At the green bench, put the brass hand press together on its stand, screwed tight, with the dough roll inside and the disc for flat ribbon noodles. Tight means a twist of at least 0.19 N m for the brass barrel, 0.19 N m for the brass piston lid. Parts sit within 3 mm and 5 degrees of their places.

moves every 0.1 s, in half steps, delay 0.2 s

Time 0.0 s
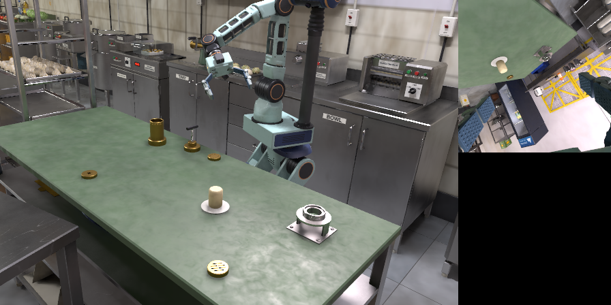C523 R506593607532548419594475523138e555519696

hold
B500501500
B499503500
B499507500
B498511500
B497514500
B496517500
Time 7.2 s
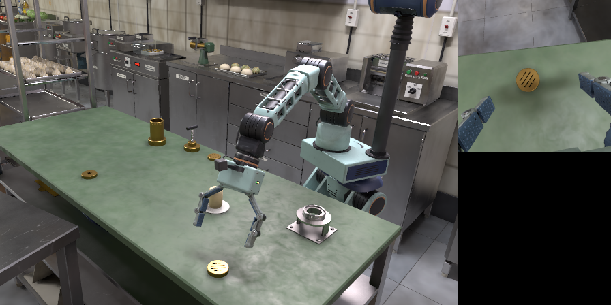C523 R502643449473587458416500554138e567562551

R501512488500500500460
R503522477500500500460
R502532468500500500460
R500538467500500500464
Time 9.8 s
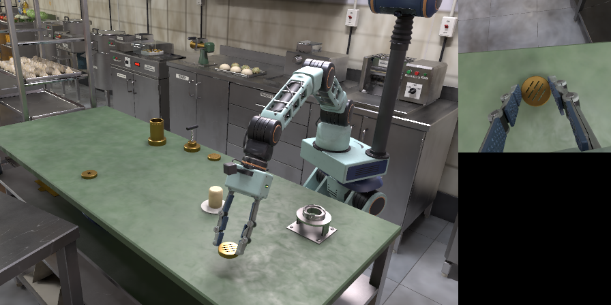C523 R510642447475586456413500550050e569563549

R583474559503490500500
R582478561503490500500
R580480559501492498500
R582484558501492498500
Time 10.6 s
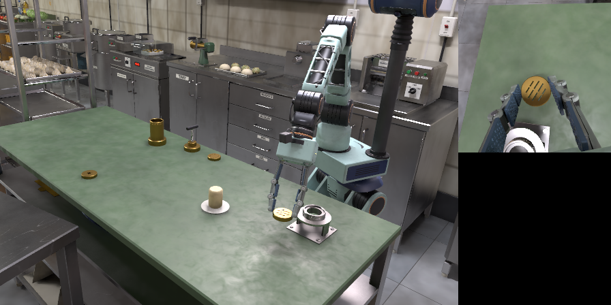C523 R544632472480586453408500539050e588532575

R575494553503492500500
R569498548501494498500
R550504536501496498500
R531506522501496498500
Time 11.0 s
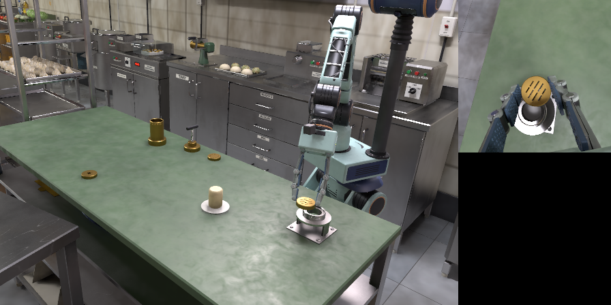C523 R559631484483586452406499533050e596524587

hold
R502500501
hold
hold
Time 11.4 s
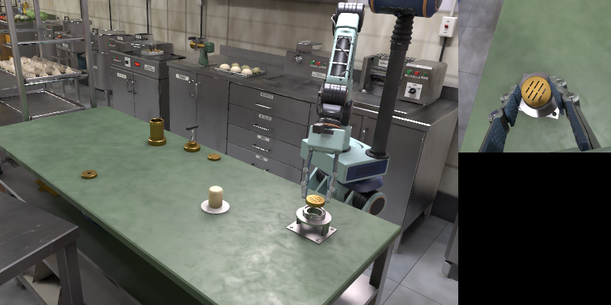C523 R567632489484586452405500531050e599523592

R502508501
R503520502
R503528502
R503528502
R502522501
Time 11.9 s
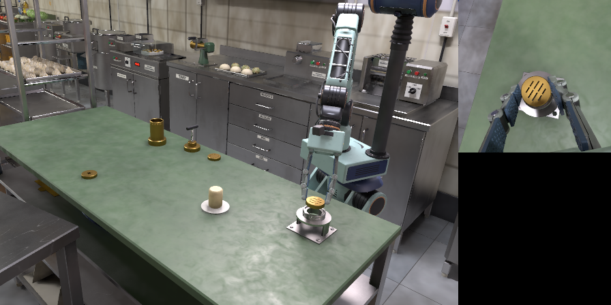C523 R567634489485587452405500531050e599523591

R502514501
R500506500
hold
hold
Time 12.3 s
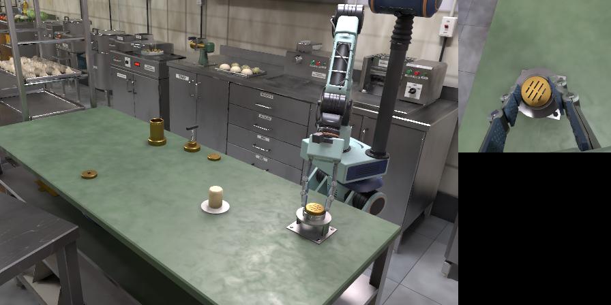C523 R568639490485587452405500531050e598524589

R500502500500500500519
hold
hold
hold
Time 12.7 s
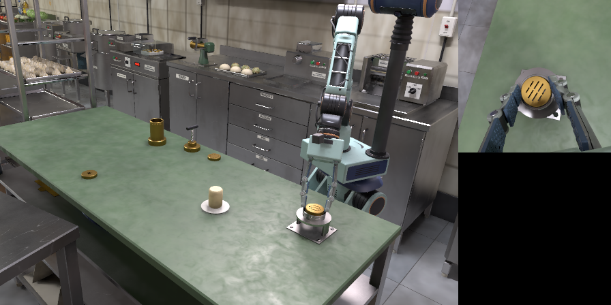C523 R567639490484586452405500531052e598524589

hold
hold
R500494500
R500482500
R487470507500504500500
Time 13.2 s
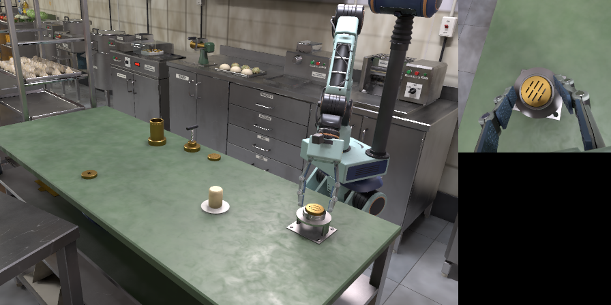C523 R568639490485587452405500531069e598524589

R463462519501510498500
R438466531503516500500
R422476539503518500500
R413486544504520498500
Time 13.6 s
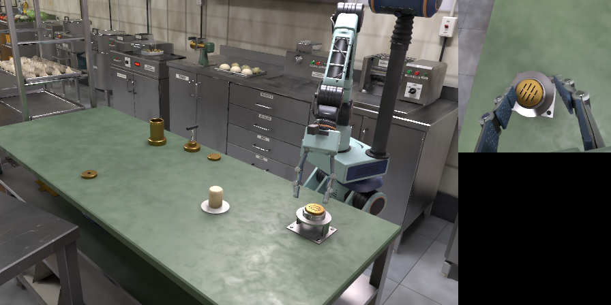C523 R562633492483587454407500536069e599523592

R407492545504522498500
R407496545503522500500
R410498545503520500500
R408500548503520500500
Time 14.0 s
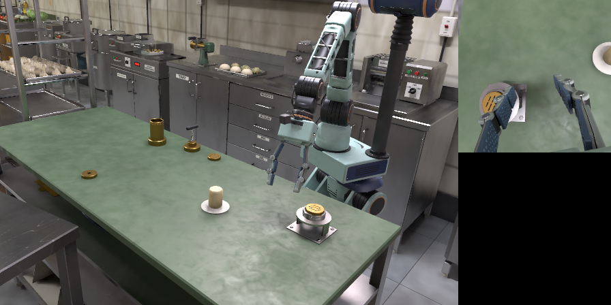C523 R543630501477588459413500549069e597522595

R407500545503520500500
R410504545504522498500
R410506545503522500500
R413508544503520500500
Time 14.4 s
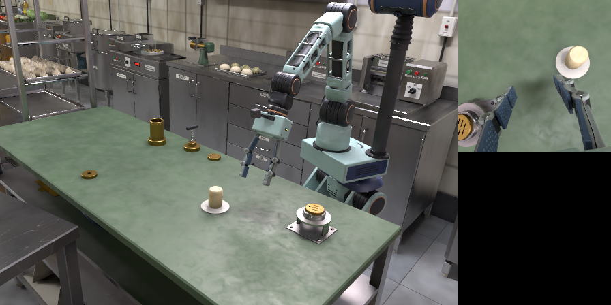C523 R523630511472589464421500562069e592523594

R424510540501518498500
R436510531501516498500
R460512520500510500500
R480508510502504501500
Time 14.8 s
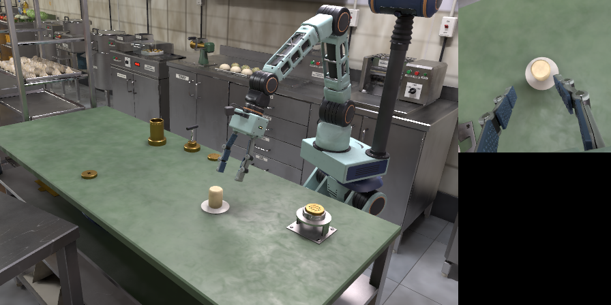C523 R506632520469590470431501573069e585525592

hold
hold
hold
R499508494
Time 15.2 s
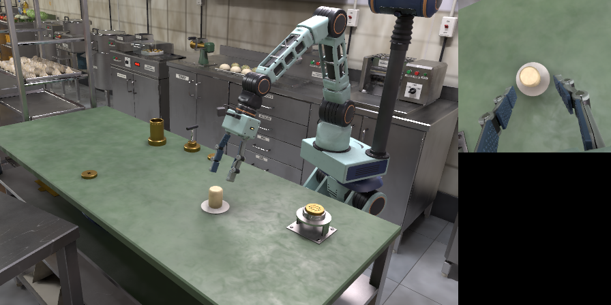C523 R501633521468591472433500575069e583527590

R498518486500500500497
R494534478
R490546474500500500491
R484552478
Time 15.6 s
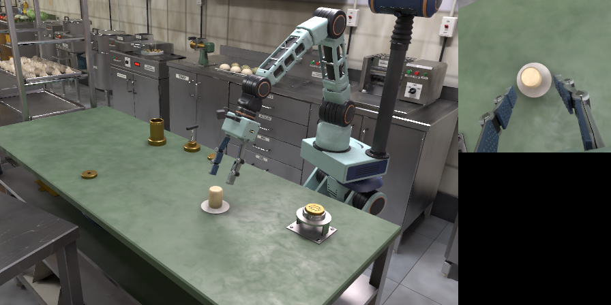C523 R501636520468591472434500575067e582527589

R483548482499500502495
R486536489
R492522494
R497510498
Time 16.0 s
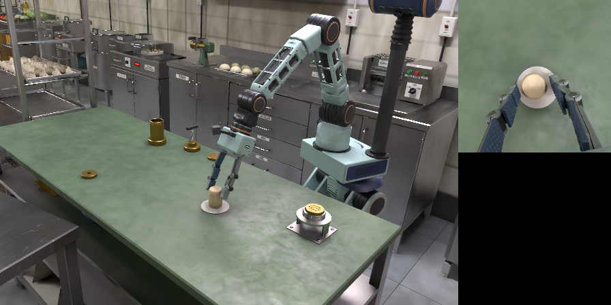C523 R498646515468590472434500575056e576532582

hold
R500500500
hold
R500500500500500500482
R500500500
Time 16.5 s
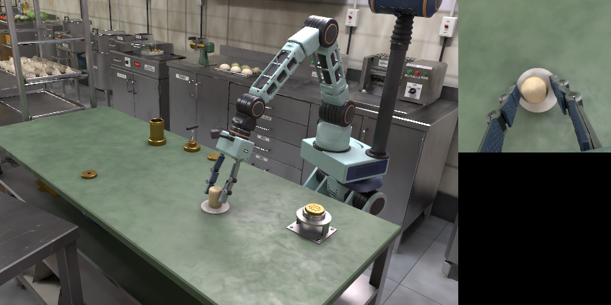C523 R497648514468590472434500575056e574534580

hold
hold
R500498500
R500488500
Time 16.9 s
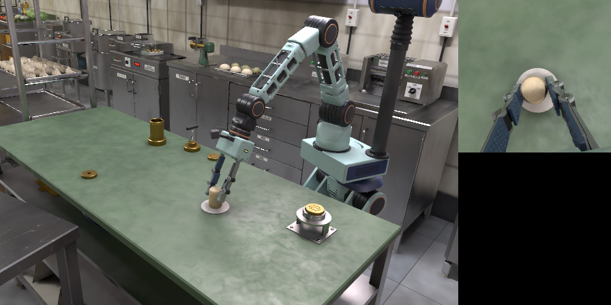C523 R497648514468590472434500575041e574534580

R504472498
R520452493500494500500
R542440485500486500500
R567444476500482500500
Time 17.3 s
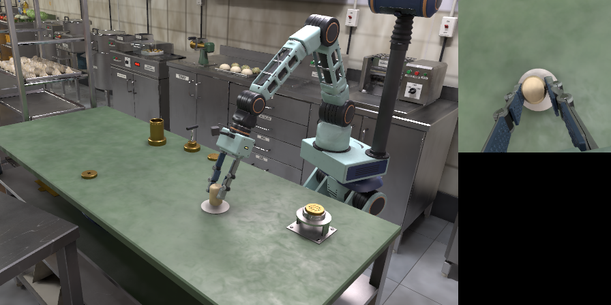C523 R498644514468590471433500574039e575533581

R586452467500480500500
R595462465501480498500
R595468465501480498500
R596474463500478500500
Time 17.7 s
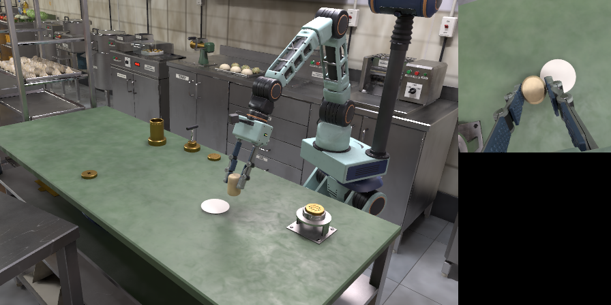C523 R511634510471590468425500566039e584527587

R599476463498478499500
R599480463498480499500
R598484464501480498500
R599486463501480498500
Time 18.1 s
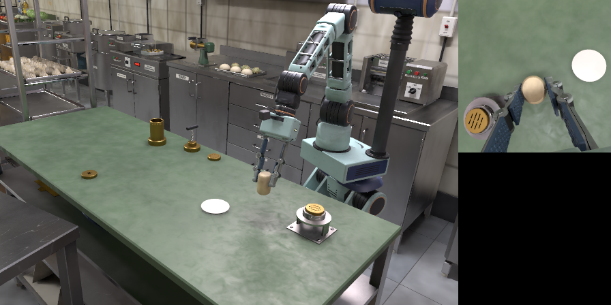C523 R535627501477590463415500552039e592524592

R599490463500480500500
R592494465500480500500
R583496471500482497500
R560502478500488497500
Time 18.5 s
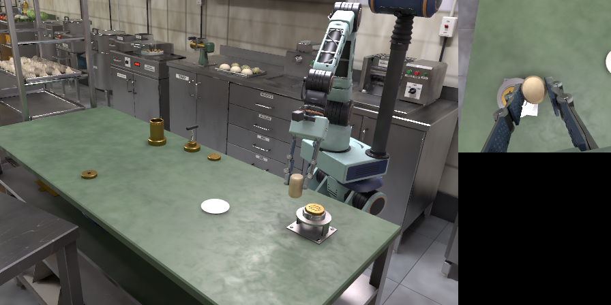C523 R556625494483590461408499539039e597522594

R535506487500492500500
R516506492
hold
hold
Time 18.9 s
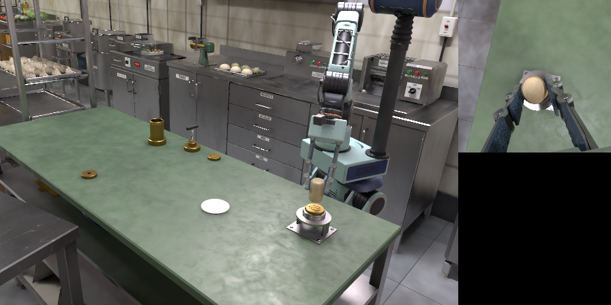C523 R567625490486590460405499531039e599522593

R499498502
hold
hold
R500508500
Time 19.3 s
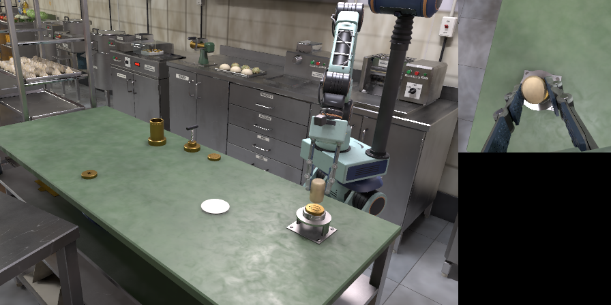C523 R567625490487590460405500531039e599522593

R500516500
R500522503
R499524502
R500520500
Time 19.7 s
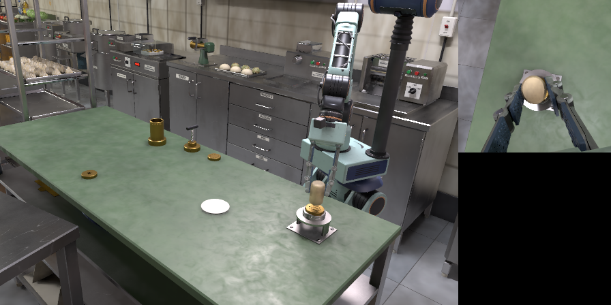C523 R567628490487591460405500531039e599523592

R500514500
R500506500
R500502500500500500524
hold
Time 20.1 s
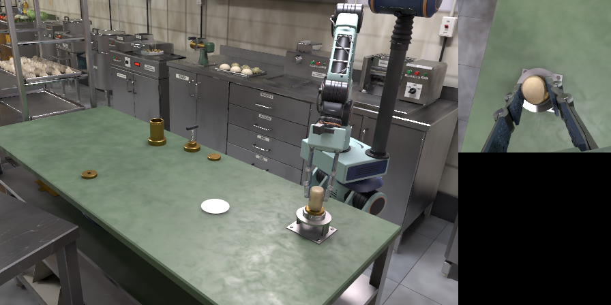C523 R567631490487590460405500531039e598523591

hold
hold
hold
hold
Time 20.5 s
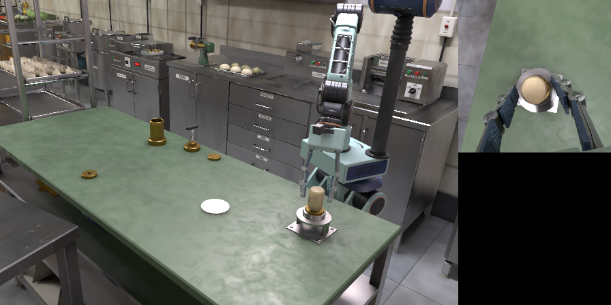C523 R567632490487590459405500531063e598523591

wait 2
R500488500
R500470500
R499442502500502500500
R494422508500504500500
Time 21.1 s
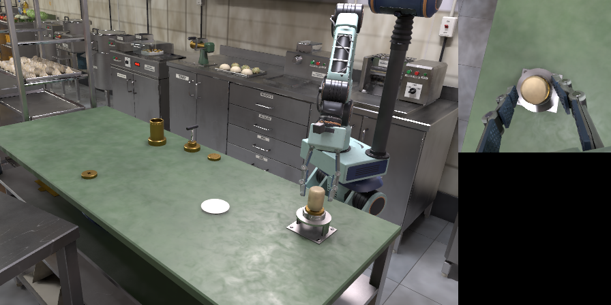C523 R567630490487590460405500531063e598523591

R475420529500510500500
R456434554500518500503
R442454572500522500500
R433470580500522500503
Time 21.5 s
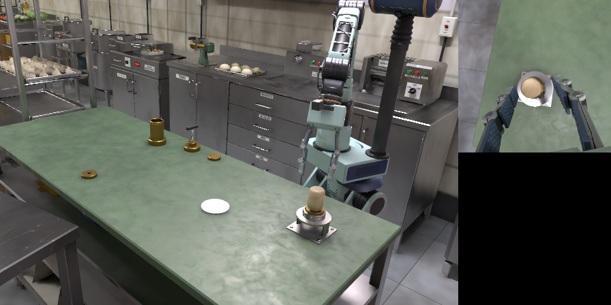C523 R564614494484590460407500536063e601521598

R432482582500522500500
R431490583500522500500
R431494586500522500500
R430496585502522501500
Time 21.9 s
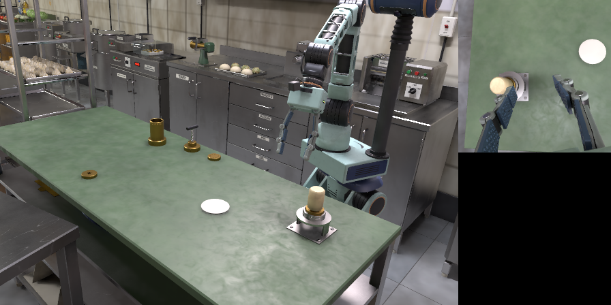C523 R550608511478590462414500551067e605519610

R431498583502522501500
R430500585502522501503
R430502585500522500500
R433504584500522500505
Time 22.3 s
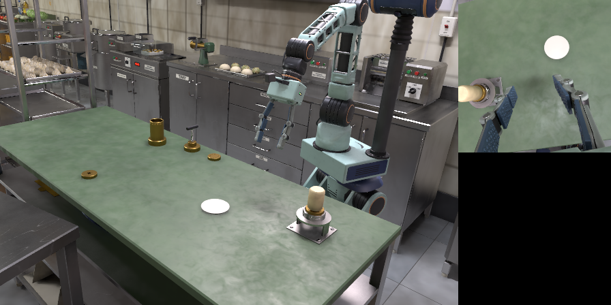C523 R536608527473590466422500563067e608519616

R433506584502522501500
R430506585502522501500
R431506583502522501500
R431508583502522501500
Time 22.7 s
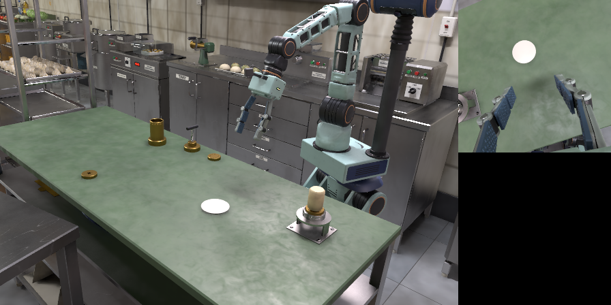C523 R519609548467590471435501576073e609519619

R433510584502522501500
R431510586502524501503
R431510583502522501500
R430510585500522500505
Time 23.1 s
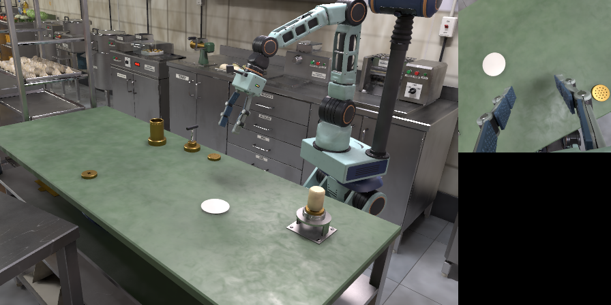C523 R504610566463590477448501585073e606519617

R430512585500522500500
R433512584502522501500
R434512583502522501500
R431512586500524503500
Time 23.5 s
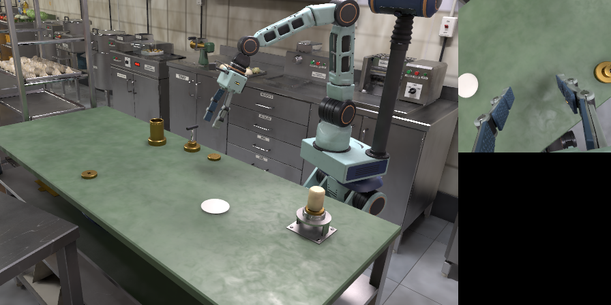C523 R489613583460590483462501593078e598520613

R430514585500522503500e445512473
R430516585502522501503
R432516582502522501500
R431516586502522501504
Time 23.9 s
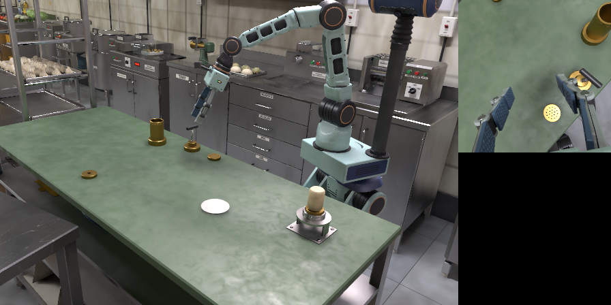C523 R475615600458590489476501597078e587522608

R431516586500522503500
R434518583500522503500
R434518583500522503500
R433518580500522503500
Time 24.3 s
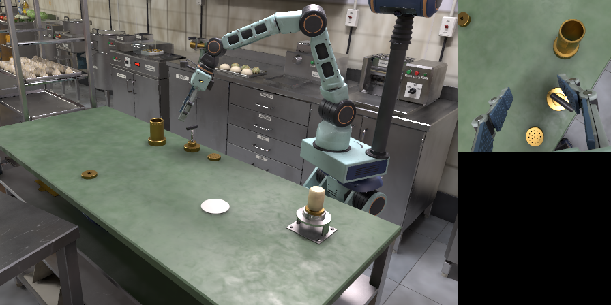C523 R458619620456590497494501600082e572527605

R436518577502522501500
R444518570502520501503
R459516550500514503500
R475512529500508503500
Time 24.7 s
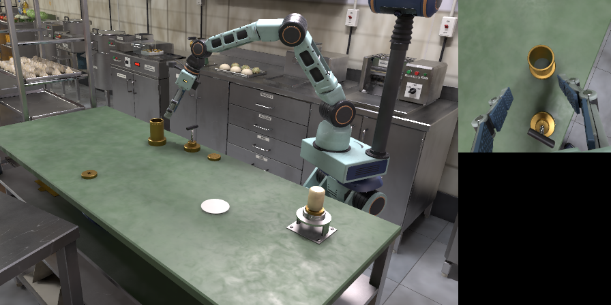C523 R444623637457590504510500599082e556536606

R490506510
R498502503
hold
hold
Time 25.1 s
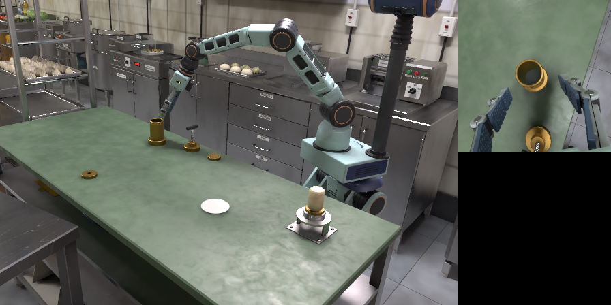C523 R439626642456590507516500599085e550541608

hold
hold
R492506497
R484516495500500500496
R475534496
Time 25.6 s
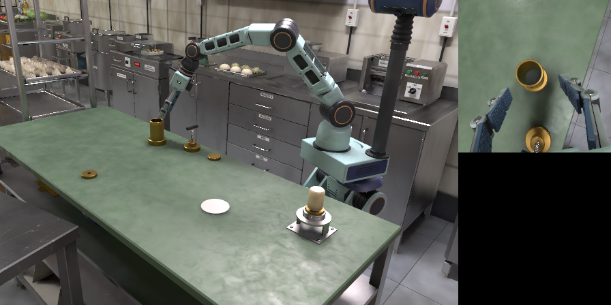C523 R439625642456589507516500599085e550541608

R470548497500500500491
R468554498
R470550502502500501494
R481538505
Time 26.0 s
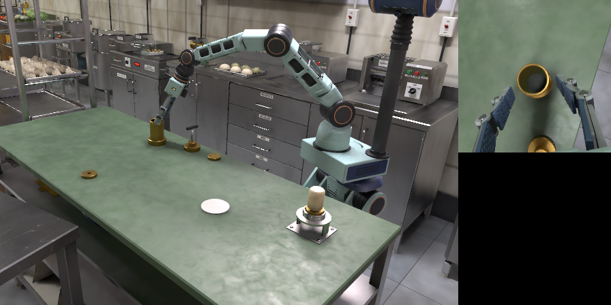C523 R435632641456590507516500599076e545545608

R489524501
R494512501
hold
hold
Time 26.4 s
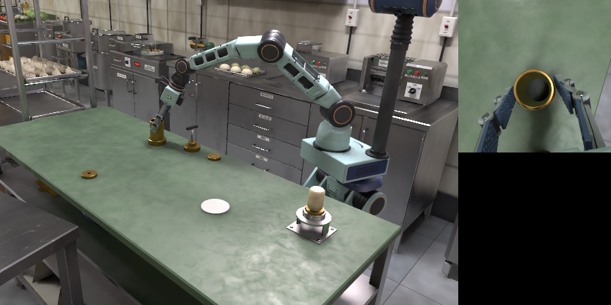C523 R430640642456590507516500599070e540551609

hold
R501500498500500500476
hold
hold
R500500500
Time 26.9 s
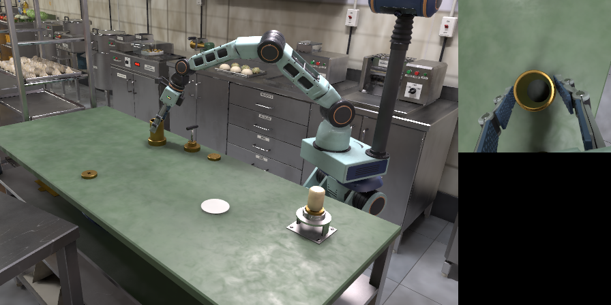C523 R430641642456589507516500599069e539551609

hold
hold
R500494500
R498480499
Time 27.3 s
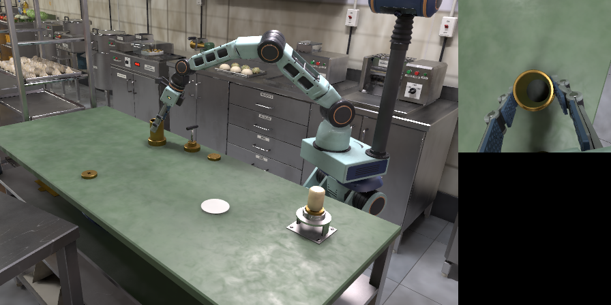C523 R430641642456589508516500599057e539551609

R502454497500496500500
R506424492499490502500
R520406480499484502500e536462500
R534404466499482502500
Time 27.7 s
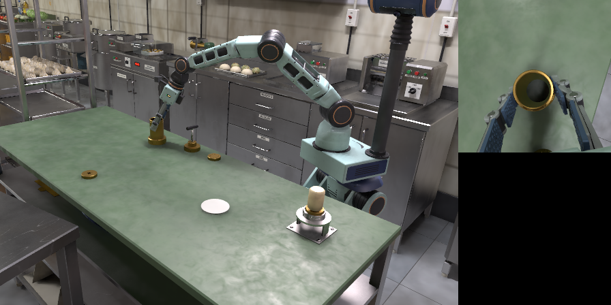C523 R430637641457590507515500599057e540550609

R545412449502480501500
R555424439502480501500
R561438431500480500500
R563446428498480499500
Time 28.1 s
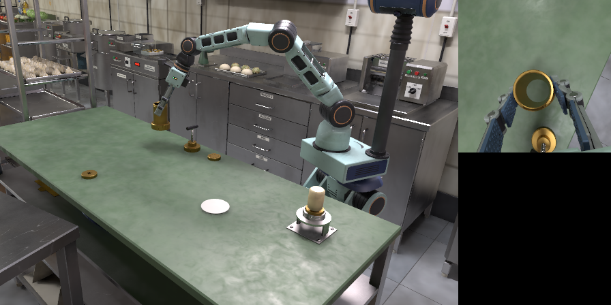C523 R436619635455589501502500600057e550540608

R564454426498480499500
R569460424500480500500
R571466421500480500500
R571470418498480499500
